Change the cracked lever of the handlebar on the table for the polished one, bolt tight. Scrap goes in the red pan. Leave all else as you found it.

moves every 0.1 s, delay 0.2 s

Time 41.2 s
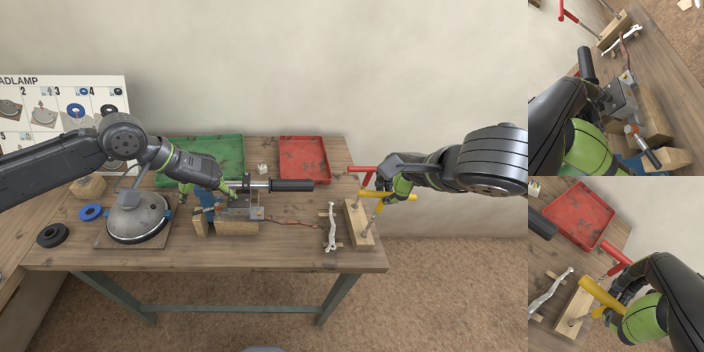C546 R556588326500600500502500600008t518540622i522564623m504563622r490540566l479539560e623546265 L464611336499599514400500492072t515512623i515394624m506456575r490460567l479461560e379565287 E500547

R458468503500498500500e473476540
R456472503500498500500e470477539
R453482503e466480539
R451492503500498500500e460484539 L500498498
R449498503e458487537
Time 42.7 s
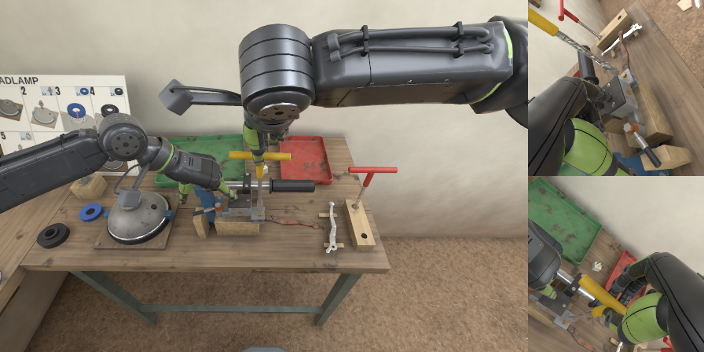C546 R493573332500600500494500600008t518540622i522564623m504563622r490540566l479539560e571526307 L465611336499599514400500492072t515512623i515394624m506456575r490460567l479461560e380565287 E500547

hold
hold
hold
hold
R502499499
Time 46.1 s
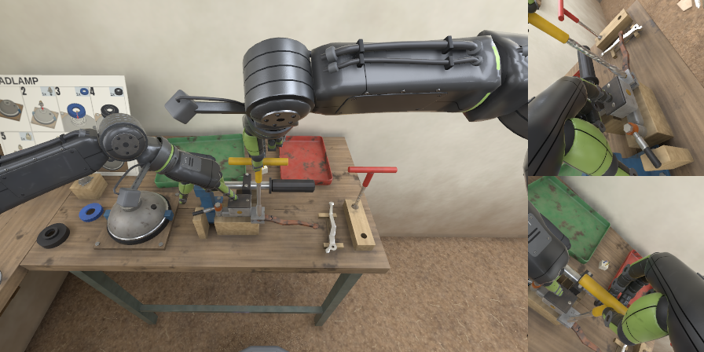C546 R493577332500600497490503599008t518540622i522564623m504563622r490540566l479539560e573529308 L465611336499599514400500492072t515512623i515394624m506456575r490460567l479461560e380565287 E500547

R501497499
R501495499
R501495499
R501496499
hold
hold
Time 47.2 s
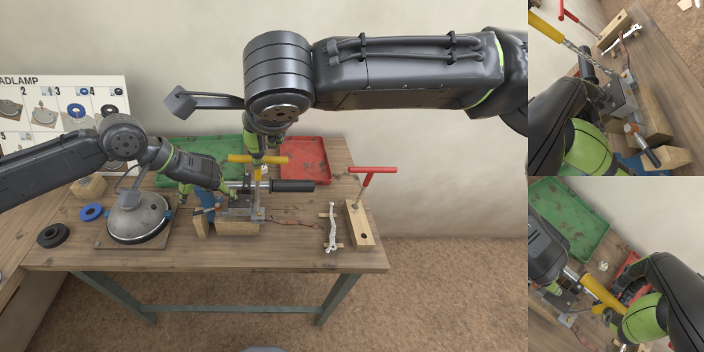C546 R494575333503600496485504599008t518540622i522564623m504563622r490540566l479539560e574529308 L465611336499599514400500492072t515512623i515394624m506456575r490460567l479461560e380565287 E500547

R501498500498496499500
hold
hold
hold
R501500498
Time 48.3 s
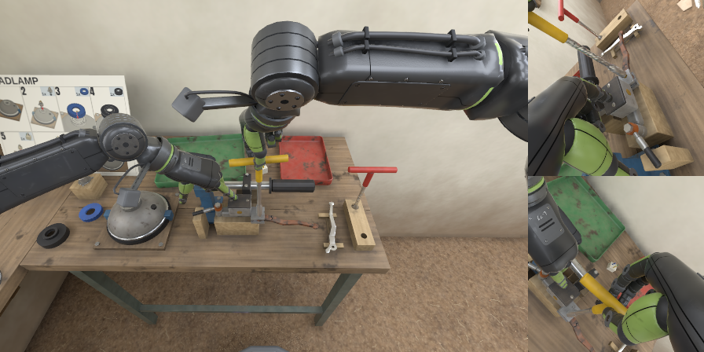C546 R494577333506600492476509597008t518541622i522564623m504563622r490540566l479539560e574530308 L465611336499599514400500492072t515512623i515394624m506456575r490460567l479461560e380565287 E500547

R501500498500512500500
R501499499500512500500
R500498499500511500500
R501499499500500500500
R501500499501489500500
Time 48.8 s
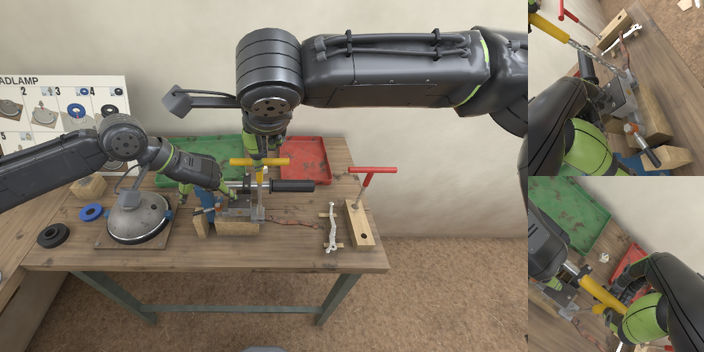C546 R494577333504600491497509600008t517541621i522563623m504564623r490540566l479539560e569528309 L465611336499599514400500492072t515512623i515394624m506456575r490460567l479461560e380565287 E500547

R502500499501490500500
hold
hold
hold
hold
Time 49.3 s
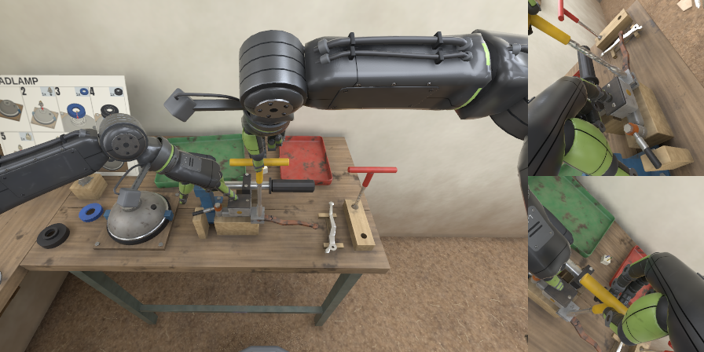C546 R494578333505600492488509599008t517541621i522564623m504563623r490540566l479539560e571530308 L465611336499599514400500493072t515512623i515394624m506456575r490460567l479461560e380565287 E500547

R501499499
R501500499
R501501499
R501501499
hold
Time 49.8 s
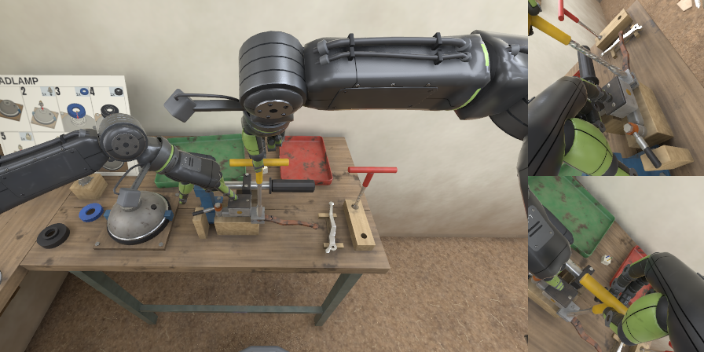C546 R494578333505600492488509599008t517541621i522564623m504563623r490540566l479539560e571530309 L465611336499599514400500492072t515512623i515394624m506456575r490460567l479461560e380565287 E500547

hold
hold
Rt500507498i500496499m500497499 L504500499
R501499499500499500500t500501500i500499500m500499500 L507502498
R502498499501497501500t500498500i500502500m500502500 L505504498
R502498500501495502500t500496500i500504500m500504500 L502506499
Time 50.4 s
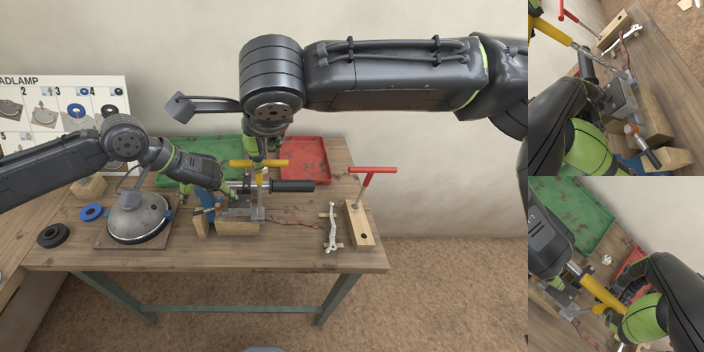C546 R494579333505600492488509599009t517540622i522564623m504563623r490540566l479539560e571530309 L466612336499599514400500492072t515512623i515394624m506456575r490460567l479461560e381566287 E500547

R502498500502490502500t499484501i500512501m500512501e511501497 L498507499
R501498500503486502500t498480502i501515502m501511502 L496508499
R502498501503481502500i501508502m502507502 L495508500499500502500
R502499502502476503500i501500500 L495508500i501504502
R502498503502474503500t500497501i501497500m501501501 L496507500
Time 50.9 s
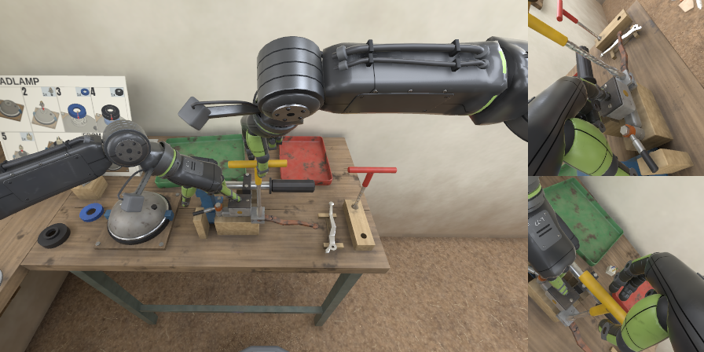C546 R494578334503600497467504594042t516521624i523579625m505576625r490540566l479539560e578532308 L465614336501599514400502493074t515512623i514390622m506456575r490460567l479461560e380567287 E500547

R501498502502473503500 L495506500i502508503
R500499501501474502500t500499500 L495506500i502510504
R500499500500476501500 L495506499i502511504
R499499499500475500500 L494506499i501512505
R499500500500472500500 L493506499i501513505
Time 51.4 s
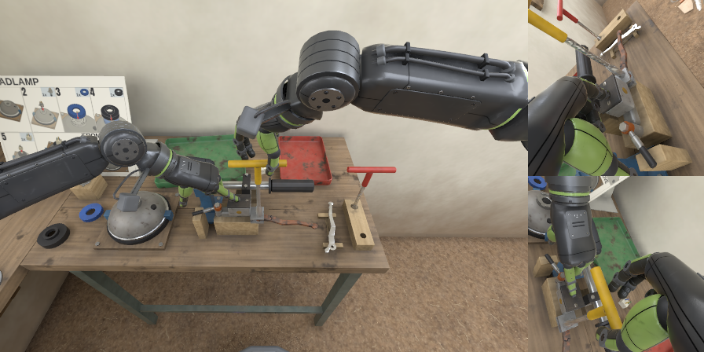C546 R494578335500600500427500568044t515517624i524576625m506577626r490540566l479539560e586540305 L464614337502599514400503493075t515512623i515389621m506456575r490460567l479461560e379567286 E500547

R499501500500470500500 L492506499i501514505
R499500500500470501500 L492506499i501515505
R498500499500470500500t495501500e492510505 Li502516505
R498501499500470500500t491502500i502499500 L495507499i502517506
R498501499500469500500t489502500i502499500 Li502518506
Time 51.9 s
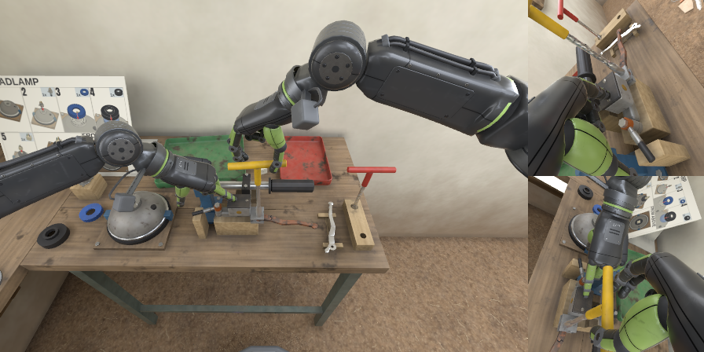C546 R493578335500600500403500522047t526515624i521578625m506577626r490540566l479539560e585546307 L462614337502599514400503493074t515512623i515389622m506456575r490460567l479461560e378567285 E500547

R498501498500469500500t486503500m500499499 Li502520506
R498501498500470500500t486508500i504497500m500497499r500500498l500500499 L497506499i502520506
R498502498500472500500t486513499i504495500m500495499r500500497l501500497 L499506499i502520506
R499502498500478500500t489515498i502493499m500494499r500500497 L502505499i502520506
R499500499500485500500t497496500i501502500m500503501r500500501l500500501 L504504498i502519505
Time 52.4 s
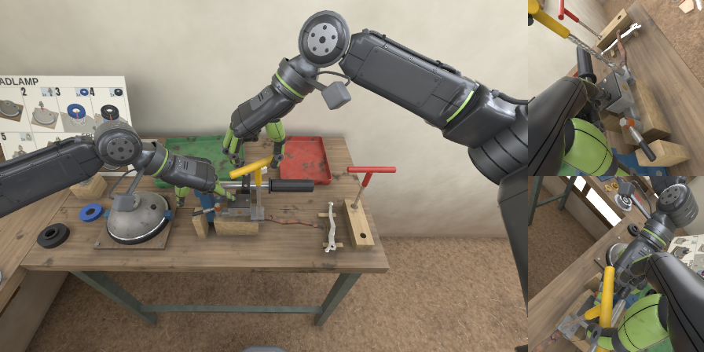C546 R493578335500600500404500473038t518521624i523575625m506574625r490540565l479539558e577551311 L463613337502599514400503493073t515512623i515393623m506456575r490460567l479461560e378567285 E500547

R500499499500492500500t498490501
L499506498
Rt500496500i500501500 Li502513503
Li502512503
Li502511503
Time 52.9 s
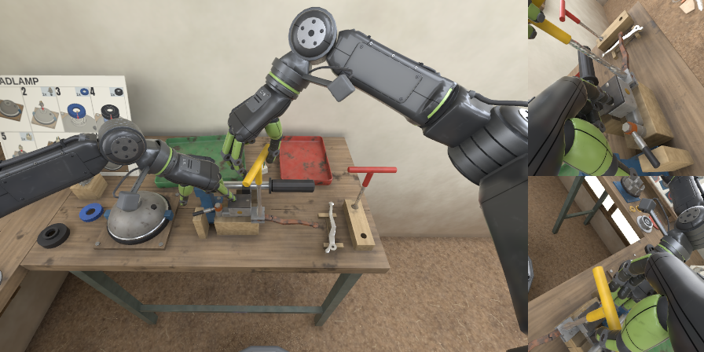C546 R493578335500600500409500459045t515516624i524577625m506576626r490540566l478539559e574552311 L464612337502599514400503493070t515512623i515398625m506456575r490460567l479461560e379567286 E500547

Li502510503
R500499500 Li502509502
Li502508502
Li502506502
hold
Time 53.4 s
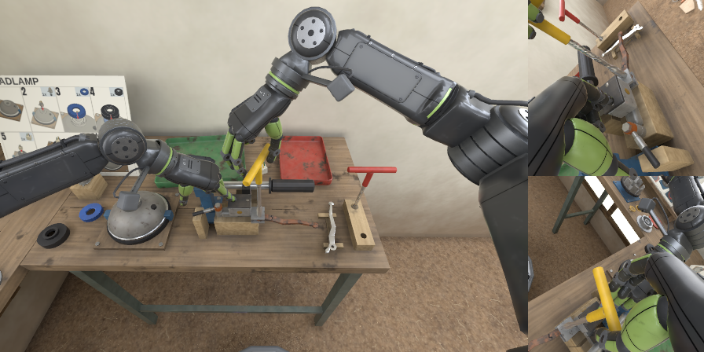C546 R492578335500600500409500459045t515516624i524577625m506576626r490540566l478539559e574552312 L464612337502599514400503493069t515512623i515400625m506456575r490460567l479461560e379567286 E500547

Li502504501
R500500500 Li502504501
R501499500499500503500t500493500i500508500m500508500e503502499 L498505499i502503501
R501498501496500510500e508507498 L498501498i502502501
R500496503494500515500 L499498498
R499495506493500516500 L499494498i501501500
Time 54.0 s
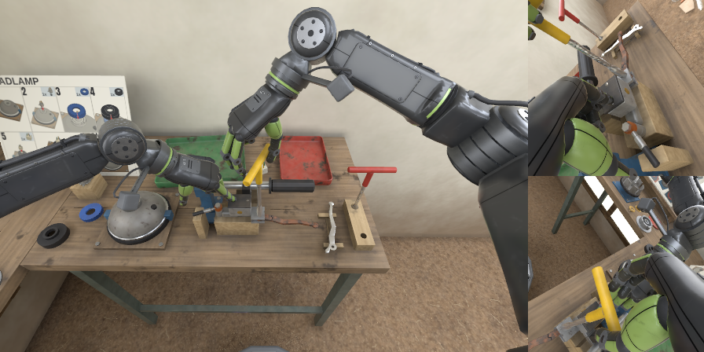C546 R492578335494600497409493459056t515511624i524583625m506583626r490540566l478539559e575553311 L464612336501599514400502493070t515512623i516398625m506456575r490460567l479461560e379566286 E500547

R498493508493500516500 L500493499i501501500
R497495509492500515500 L501495499i500498499
R494496508494500512500 Li499493498
R488498507 Li499492497
R481498504500503502500 L501499498
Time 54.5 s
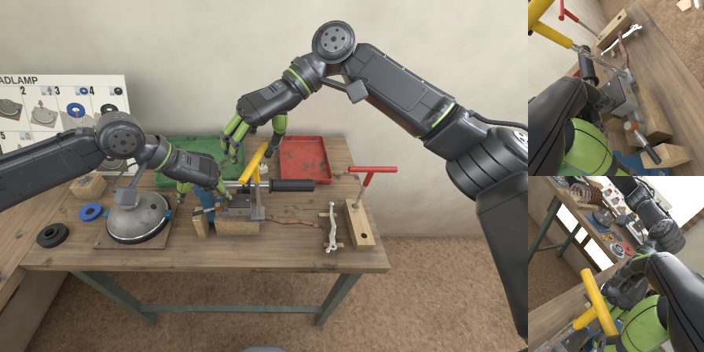C546 R490575339469594486414465462060t515509624i524584625m506584626r490540566l478539559e576562310 L464610336499599513400500493068t515512623i517402626m506456575r490460567l479461560e380565286 E500547

R476499499500509500500 L501499498
R474499491500513500500
R476499481501514500500
R484498473501514500500e517495495
R496498468500514500500e525492492
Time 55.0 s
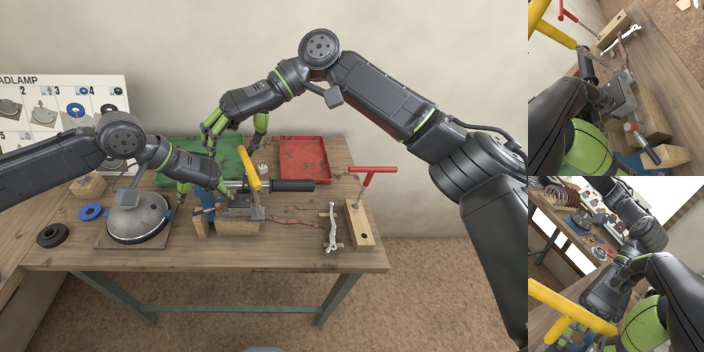C546 R478575338464593489411463474061t515508624i524584625m506584626r490540566l478539559e574562311 L464610336499599513400500493070t515512623i516399625m506456575r490460567l479461560e380565286 E500547

R509498469500514501500e535491487
R521499473500514501500e539492483
R530499483500514500500e539494480
R535499496500514500500e536497478
R535499510500514500500e529497480
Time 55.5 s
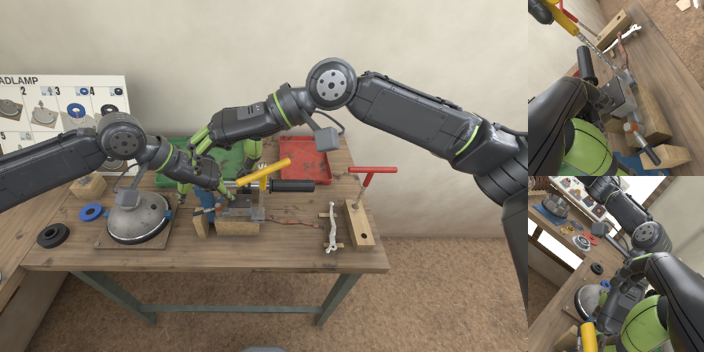C546 R481575325463593500407463498060t515509624i524584625m506584626r490540566l478539559e591558303 L464610336499599513400500493070t515512623i516399625m506456575r490460567l479461560e380565287 E500547

R530499523499514500500e522497484
R519500532499513500500e508497494
R506499537500513500500
R493500535501514499500
R480498530501514500500
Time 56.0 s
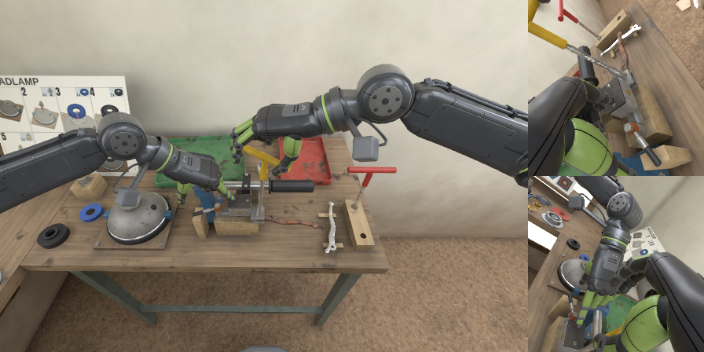C546 R495575335463593508410462522060t515509624i524584625m506584626r490540566l478539559e600556297 L464610336498599513400499493070t515512623i516399625m506456575r490460567l479461560e379565287 E500547

R471499520500514500500
R467499508501514500500
R468499494501514500500
R473498480501514500500
R484498471501514500500t499500501
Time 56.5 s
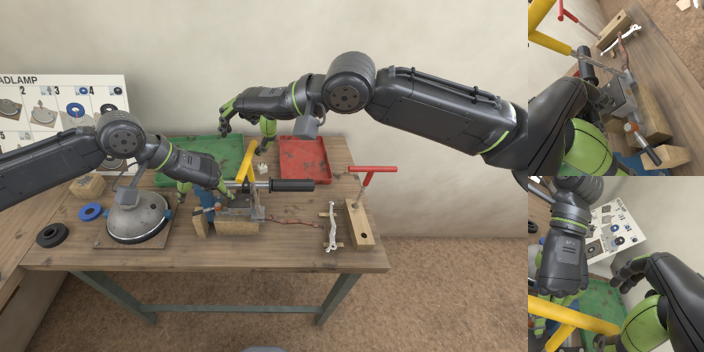C546 R481575346468593518420463547060t515509624i524584625m506584626r490540566l478539559e588550305 L464610336499599513400500493070t515512623i516399625m506456575r490460567l479461560e380565286 E500547

R496498466500515500500
R510498469500515500500
R523498473500514500500t500501500
R532499483500514500500t501501500
R537499496500514500500e523498488
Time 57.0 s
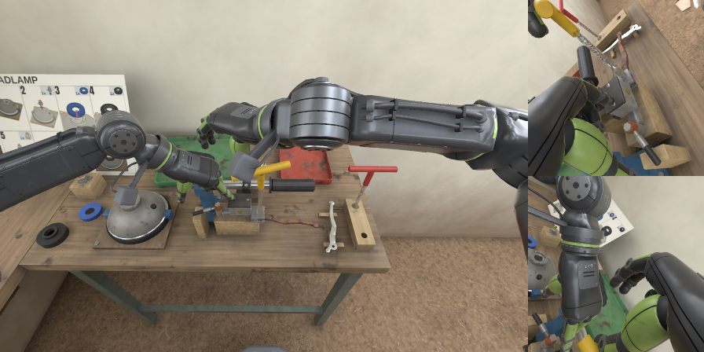C546 R480574333473593526433463564060t514509625i524584625m506584626r490540566l478539559e586550306 L464610336499599513400500493070t515512623i516399625m506456575r490460567l479461560e380565287 E500547

R537500509500514500500e522499487
R533500521500514500500e516499489
R522501529499514499500t500499499
R510499535500514499500
R495499534500514500500
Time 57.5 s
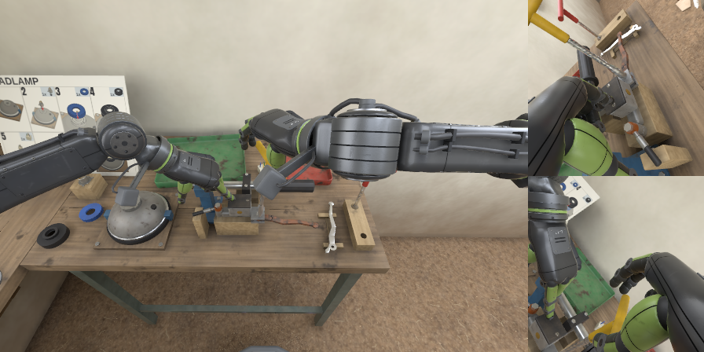C546 R497575337480593532452462579059t515510625i524584625m506584626r490540566l478539559e595550301 L464611336499599513400500493070t515512623i516399625m506456575r490460567l479461560e380565287 E500547

R483498529500514500500
R474498519501514500500
R469498506501514500500e452491519
R470499492501514500500
R475498480501514499500
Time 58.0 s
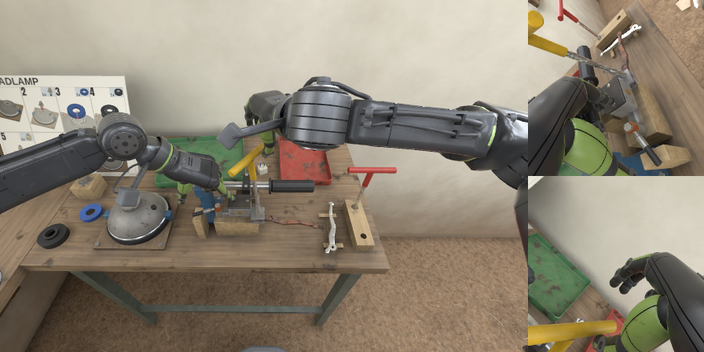C546 R491575351489593536474463589061t515509624i524584625m506584626r490540566l478539559e577549310 L464611336499599513400499493070t515512623i516399625m506456575r490460567l479461560e380566286 E500547

R485498470500514499500
R497499465500514500500e470485503
R512499465500514500500e483475499
R525499470500514500500e496472496
R525499480500511500500e502479496
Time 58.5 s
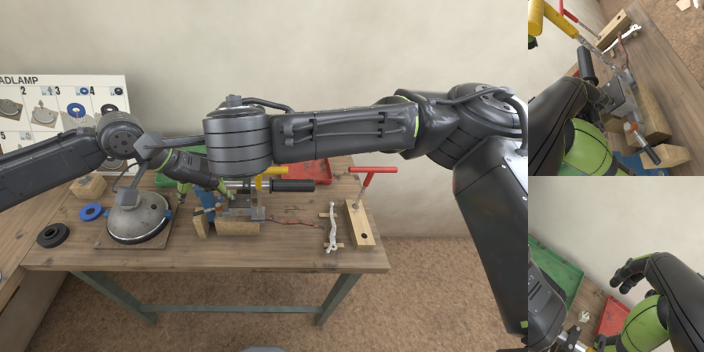C546 R483575339499593538498462593060t515509624i524584625m506584626r490540566l478539559e559541313 L464610336499599513400500493070t515512623i516399625m506456575r490460567l479461560e380565287 E500547

R514499491e503490498
hold
R501500499
hold
R510499499500503500500e505494498
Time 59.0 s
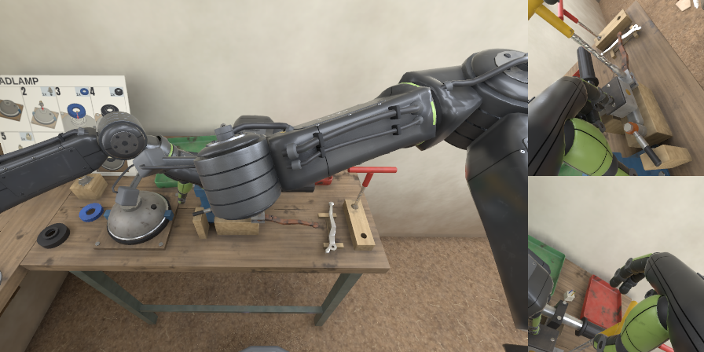C546 R491575332504593538510462592060t515509624i524584625m506584626r490540566l478539559e559536313 L464610336499599513400500493070t515512623i516399625m506456575r490460567l479461560e380565287 E500547

R526499501500509500500e514483494
R536499508500513500500e519475490
R534499517500514500500e516475489
R524499526499514500500e507476490
R511499532499514499500e493481494
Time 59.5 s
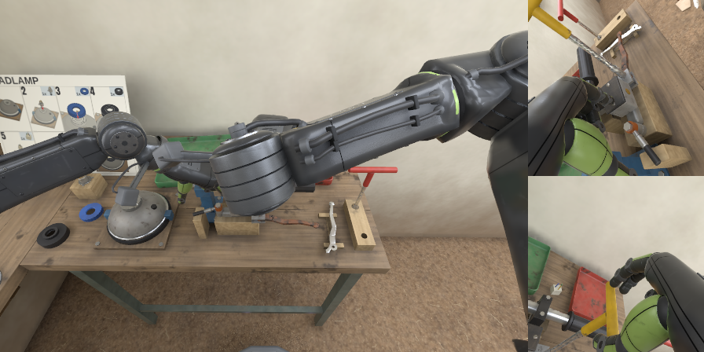C546 R503575336510593537525462589060t515509624i524584625m506584626r490540566l478539559e566527309 L464610336499599513400500493070t515512623i516399625m506456575r490460567l479461560e380565287 E500547

R496498531500514499500e477488499
R483498526501514500500t499501501e465496503
R475498517501514500500e457502504
R470499504501513500500e453508504
R470499489501513500500e455513503
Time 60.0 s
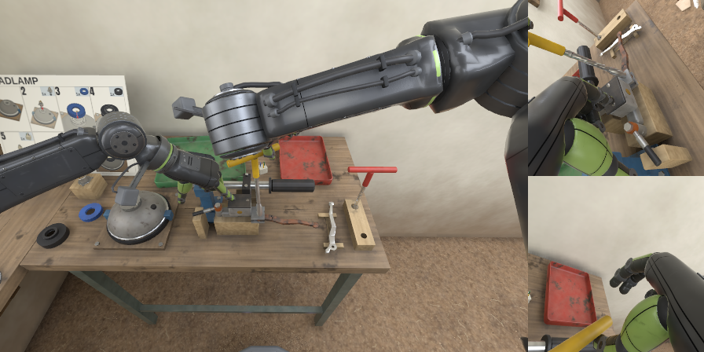C546 R501575350518593532545463581061t514509625i524584625m506584626r490540566l478539559e552522308 L464610336499599513400500493070t515512623i516399625m506456575r490460567l479461560e380565287 E500547

R475499477501514500500t501500500e457500495
R485499469500513500500e464482486
R497498464500510500500e476474483
R510499464500507500500e493477486
R522499469e508482492
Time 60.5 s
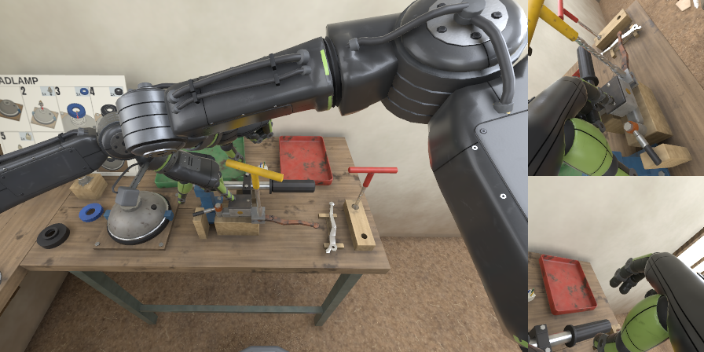C546 R489575341526593527563462568059t515510625i524584625m506584626r490540566l478539559e533518305 L464611336499599513400500493070t515512623i516399625m506456575r490460567l479461560e380565286 E500547

R531499480e521487497
R536499493e530493502
R535499506
R530499518t500499499
R520499527
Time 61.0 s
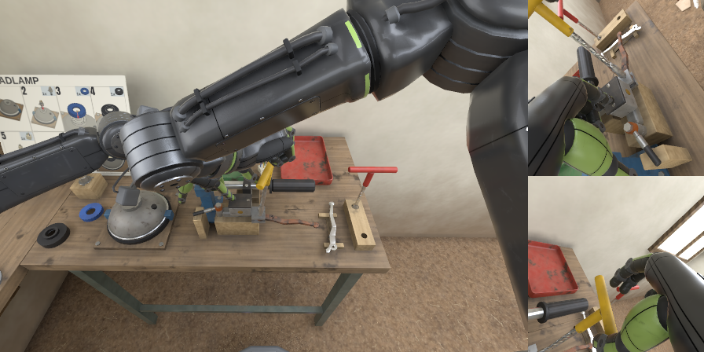C546 R504575331527593526566462565060t515510625i524584625m506584626r490540566l478539559e544512303 L464610336499599513400500493070t515512623i516399625m506456575r490460567l479461560e380565287 E500547

R508499533
R494499533t499501500
R481498528
R472499518e476516506
R467499506e474523508
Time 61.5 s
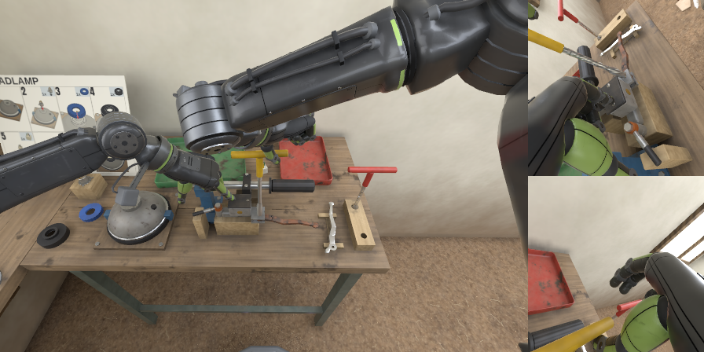C546 R507575346527593525566463565061t515509624i524584625m506584626r490540566l478539559e545515305 L464610336499599513400500493070t515512623i516399625m506456575r490460567l479461560e380565287 E500547

R468499492t501500500e474519505
R472499479t501500500e474504497
R482499470e479489490
R494499464e488483489
R508499465e500483491
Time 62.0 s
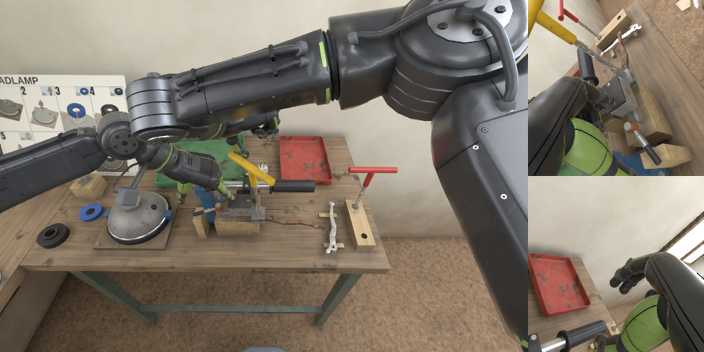C546 R491575344527593526566463565060t515510624i524584625m506584626r490540566l478539559e532519305 L464610336499599513400500493070t515512623i516399625m506456575r490460567l479461560e380565286 E500547

R521499470e512484494
R528499480e520488497
R530498490e524492500
R527499498
R520499503e516494499
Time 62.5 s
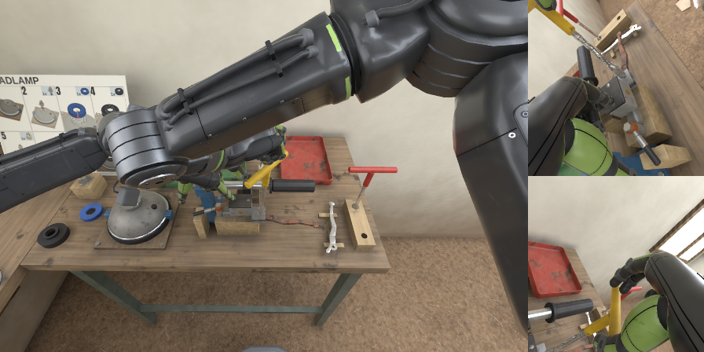C546 R498574330527593527566462565060t515510624i524584625m506584626r490540566l478539559e539511303 L464610336499599513400500493070t515512623i516399625m506456575r490460567l479461560e380565287 E500547

R513499503e508493497
R506498501e503495498
hold
hold
hold
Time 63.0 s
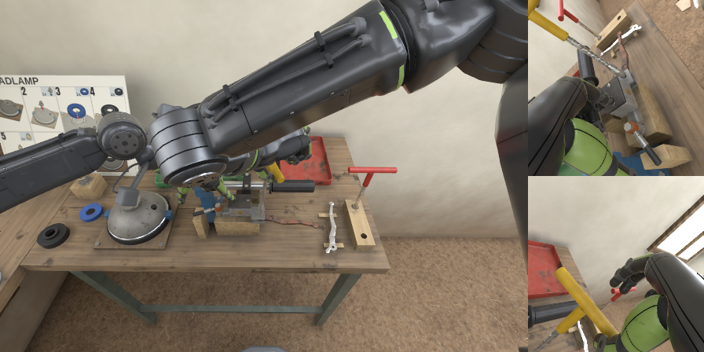C546 R505575331527593526566462565060t515510624i524584625m506584626r490540566l478539559e544509302 L464611336499599513400500493070t515512623i516399625m506456575r490460567l479461560e380566287 E500547

hold
hold
L502498499
hold
L502499499
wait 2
